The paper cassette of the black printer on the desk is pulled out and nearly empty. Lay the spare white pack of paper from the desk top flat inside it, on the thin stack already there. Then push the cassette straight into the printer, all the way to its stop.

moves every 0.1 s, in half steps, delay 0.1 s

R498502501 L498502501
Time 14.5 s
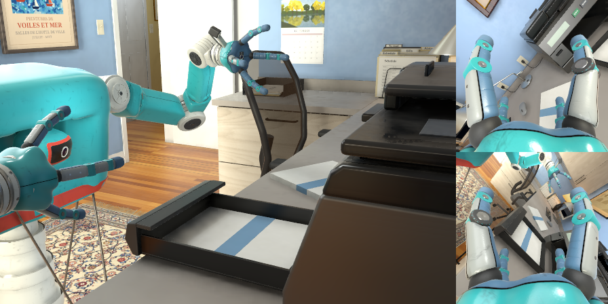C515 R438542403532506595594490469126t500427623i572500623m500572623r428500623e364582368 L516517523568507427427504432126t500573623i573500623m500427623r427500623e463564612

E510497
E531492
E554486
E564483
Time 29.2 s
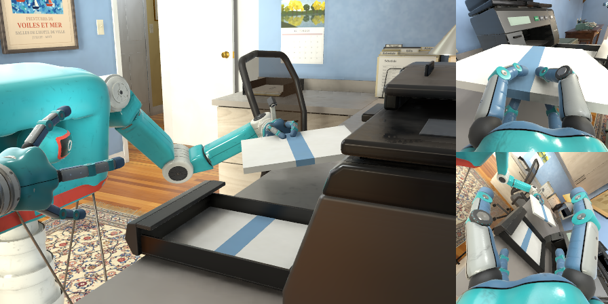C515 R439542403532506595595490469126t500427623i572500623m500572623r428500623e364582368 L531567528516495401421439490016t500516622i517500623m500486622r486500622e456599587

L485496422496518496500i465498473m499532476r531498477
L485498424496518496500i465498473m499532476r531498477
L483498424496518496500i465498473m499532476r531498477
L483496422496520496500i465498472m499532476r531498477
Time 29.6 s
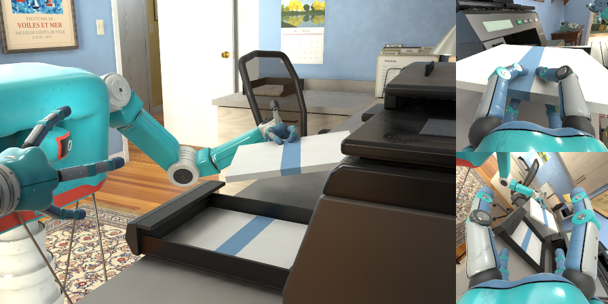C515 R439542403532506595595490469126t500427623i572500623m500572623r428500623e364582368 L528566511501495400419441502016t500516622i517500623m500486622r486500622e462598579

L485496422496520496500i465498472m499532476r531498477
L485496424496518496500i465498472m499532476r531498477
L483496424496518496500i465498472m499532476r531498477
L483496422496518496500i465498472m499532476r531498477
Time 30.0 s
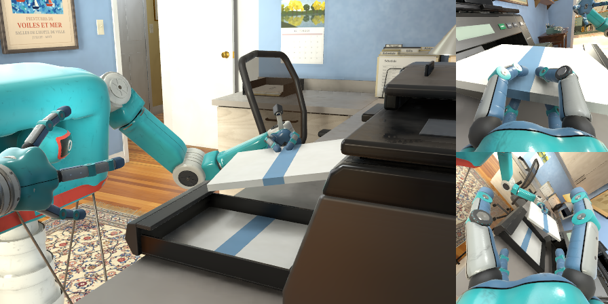C515 R439542403532506595595490469126t500427623i572500623m500572623r428500623e364582368 L524566494487494401419444514016t500516622i517500623m500486622r486500622e468597568

L483498422496518496500i465498472m499532476r531498477
L485496424496518496500i465498472m499532476r531497477
L485496428498518498500i465498472m499532477r531497478
L489496456498512500500i465498472m499532477r531497478
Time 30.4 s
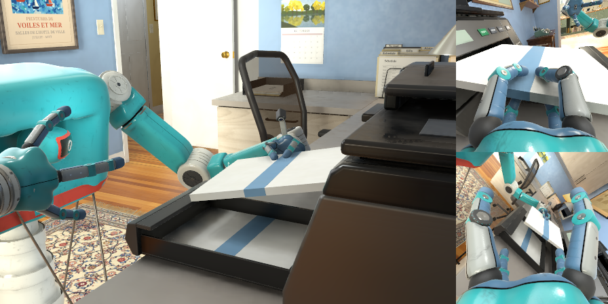C515 R439542403532506595595490469126t500427623i572500623m500572623r428500623e364582368 L521565476473494404420446526016t500516622i517500623m500486622r486500622e473593556

L494498486i465497472m499532477r531497478
Li465497472m499532477r531497478
Li465497472m499532477r531497478
Li465497472m499532477r531497478
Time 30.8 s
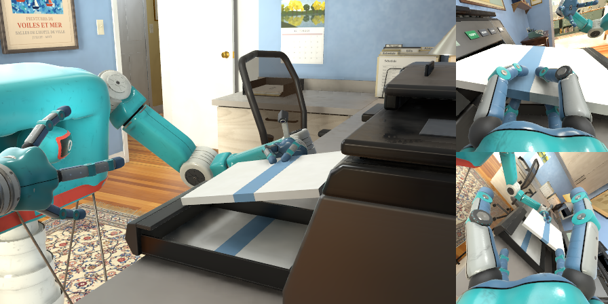C515 R439542403532506595595490469126t500427623i572500623m500572623r428500623e364582368 L519565470468495406421447530016t500516622i517500623m500486622r486500622e475591552

L498498502496500502500i465497472m499532477r531497478
Li465497472m499532477r531497478e504498510
Li465497472m499532477r530497478e513488532
L500498502i465497472m499532477r530497478e519476546
L500498502496498500500i465497472m499532477r530497478e519468548
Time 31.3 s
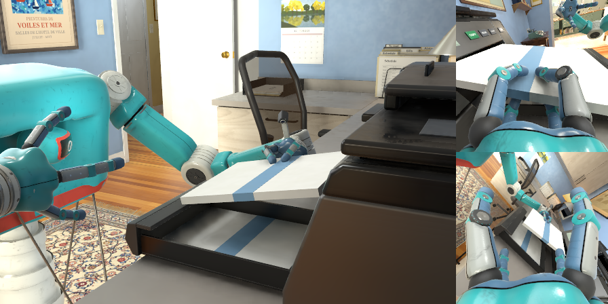C515 R439542403532506595595490469126t500427623i572500623m500572623r428500623e364582368 L519565470467494406421446531016t500516622i517500623m500486623r486500622e476590555

Li465497471m499532476r530497478e519466544
L498498502i465497471m499532476r530497478e521464540
Li465497471m499532476r530497478e521462536
Li465497471m499532476r530497478e519458532
